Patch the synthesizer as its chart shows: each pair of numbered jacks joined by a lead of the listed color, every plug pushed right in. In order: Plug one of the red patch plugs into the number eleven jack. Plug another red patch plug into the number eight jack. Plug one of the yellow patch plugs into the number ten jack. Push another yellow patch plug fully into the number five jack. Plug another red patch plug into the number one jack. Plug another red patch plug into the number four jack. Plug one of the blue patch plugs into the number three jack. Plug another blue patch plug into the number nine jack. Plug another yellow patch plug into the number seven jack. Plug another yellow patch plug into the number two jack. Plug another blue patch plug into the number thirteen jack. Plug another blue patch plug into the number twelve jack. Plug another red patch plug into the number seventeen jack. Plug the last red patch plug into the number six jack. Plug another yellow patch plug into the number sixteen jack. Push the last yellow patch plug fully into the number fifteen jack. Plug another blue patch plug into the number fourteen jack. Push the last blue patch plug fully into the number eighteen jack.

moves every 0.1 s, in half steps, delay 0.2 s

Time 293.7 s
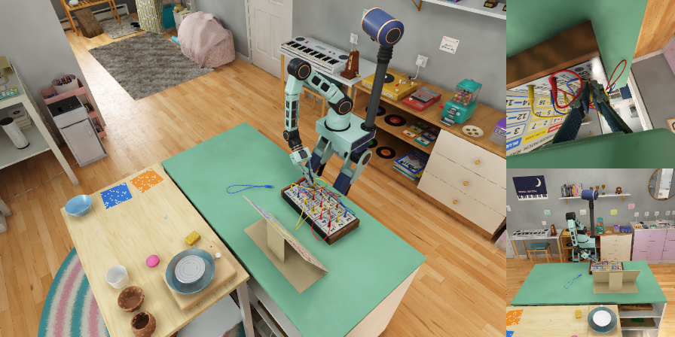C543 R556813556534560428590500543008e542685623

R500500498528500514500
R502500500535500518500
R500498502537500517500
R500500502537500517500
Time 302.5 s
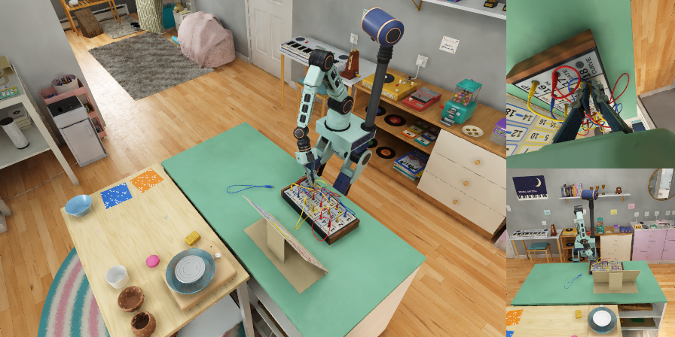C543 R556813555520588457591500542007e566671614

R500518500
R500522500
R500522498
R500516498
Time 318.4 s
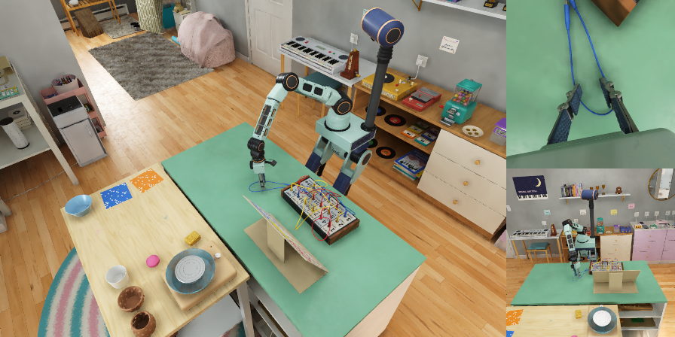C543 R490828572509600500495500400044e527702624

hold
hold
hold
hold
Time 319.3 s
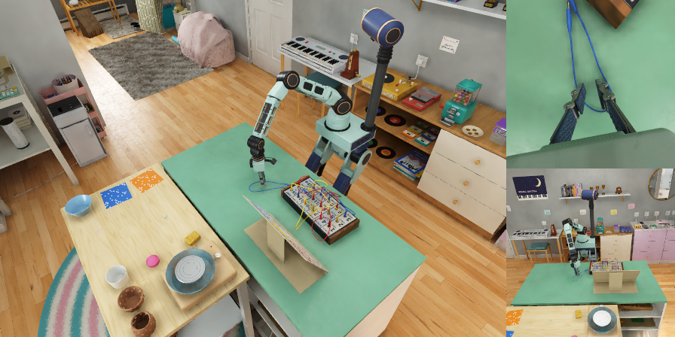C543 R491822572509600499493500400025e530698626

R583478499500520482500
R593494498498520482500
R595498498498522482500
R589498501498520482500
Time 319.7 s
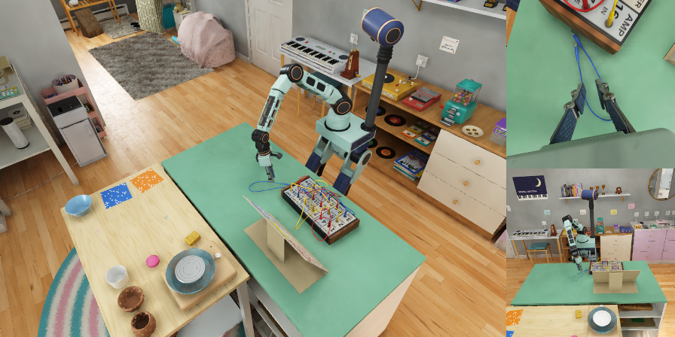C543 R505816571519598496480500402026e533693628

R578500498496518484500
R562500498496514488500
R546500500497510490500
R530500500497506492500
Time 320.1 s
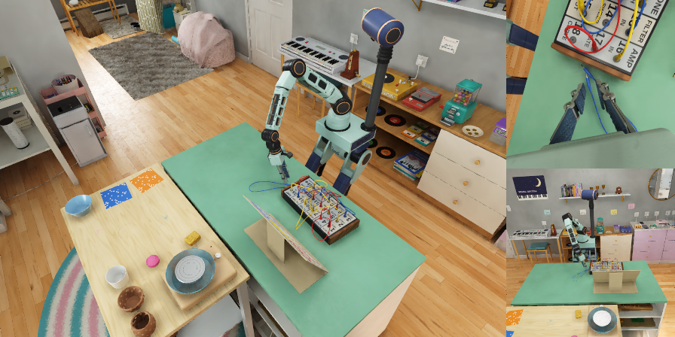C543 R524816570529595490466500406026e536688631

R512500500
hold
hold
R496506502497500492492
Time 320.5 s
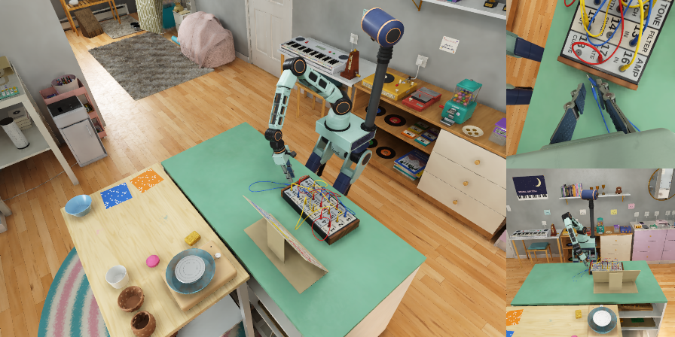C543 R529815570532594487463500407026e537687633

R491512505494500485500
R487520508491498477500
R485524508490496473500
R487524506490498473500
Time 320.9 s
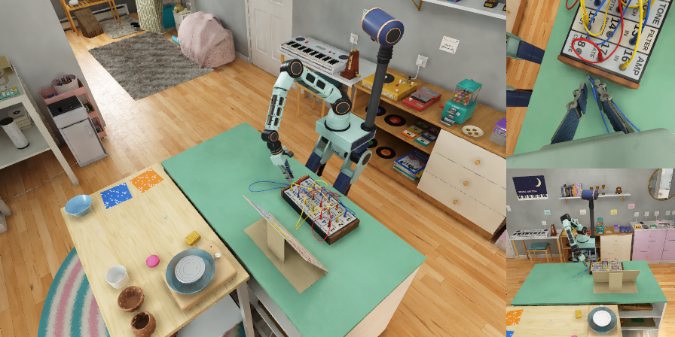C543 R528817571539591484463500407018e533691635

R489522506491498475500
R491522505491498477500
R492520503493498481500
R494516501496498484500
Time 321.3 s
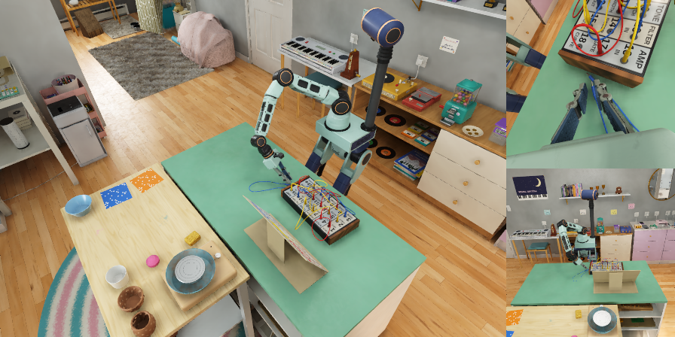C543 R525822573556580479465500406018e523706641

R496516501496498486500
R498520502497500490500
R498520502497500494500
R500512500
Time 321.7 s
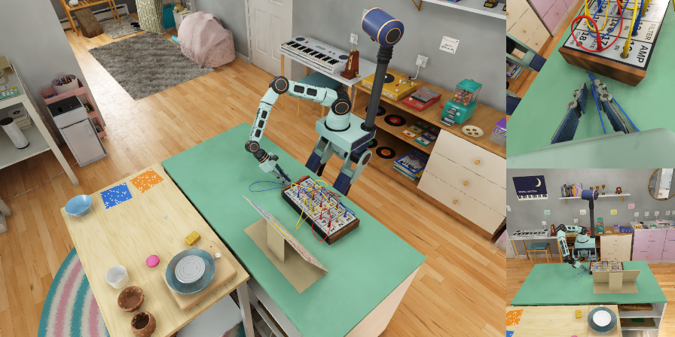C543 R524826573565572477466500406018e518717642

hold
hold
R500504500
R500506500
hold
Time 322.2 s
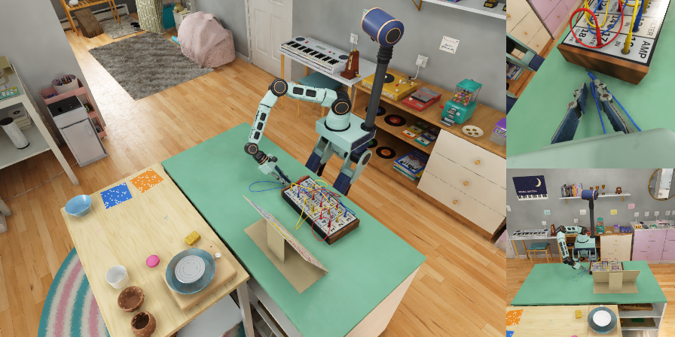C543 R524828573567571476466500406017e516721642

hold
R500508500500500500491
R500508500500500500491
R500508498500500502492
R500506498500500502491
hold
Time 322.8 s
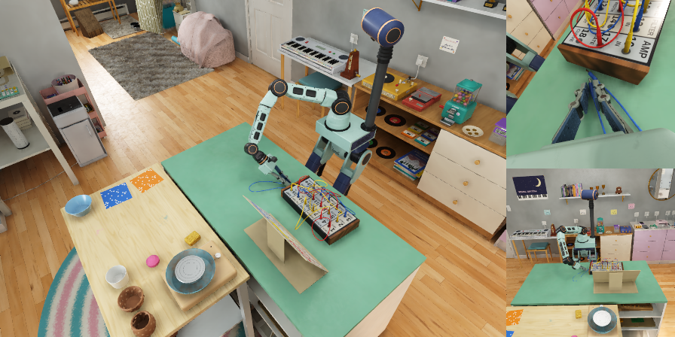C543 R524828573567570476467500406009e516721642

hold
hold
hold
R498492500500502502500
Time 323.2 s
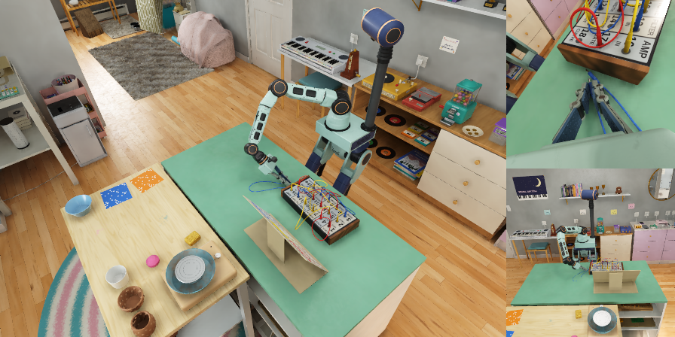C543 R524829573567570476467500406008e516721642

R498468502501502504500
R497436508503504508500
R494414517506504513500
R489402524506506515500
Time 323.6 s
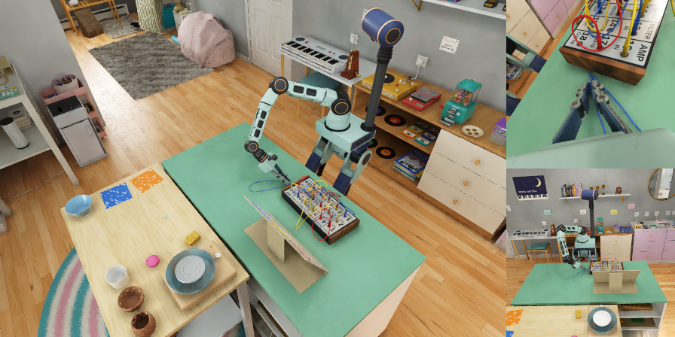C543 R523822574564573476465500406008e519714644

R487398526506506515500
R486396530506506515500
R486398532508506515500
R481402539508508515500
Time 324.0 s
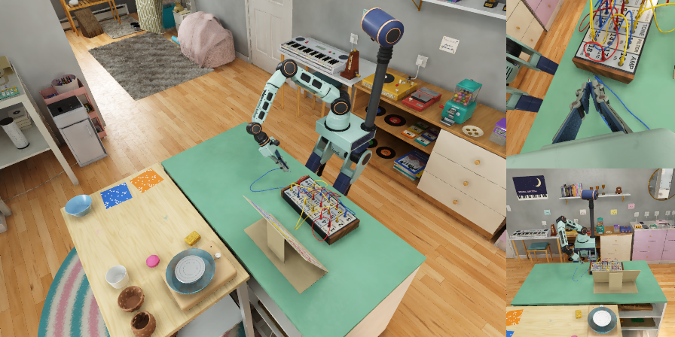C543 R521803579554581476461499408008e528697648

R476408546508506515500
R469414556508506515500
R464422563508508515500
R461428572510508515500
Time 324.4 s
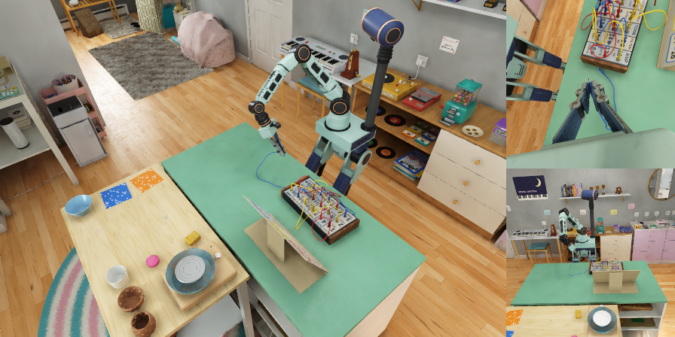C543 R517781588542588479456499410008e545679652

R459434574510506515500
R457438576510506517500
R454436579510508517500
R456436578510508517500
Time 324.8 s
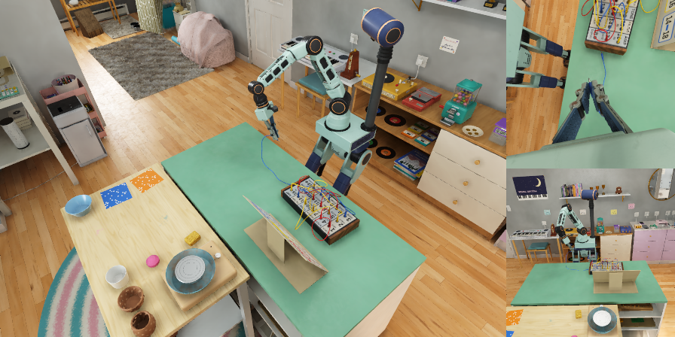C543 R509766604530594482451500413008e559670654

R456438578510508517500
R457440576512506517500
R456436578512508517500
R454436577512508515500
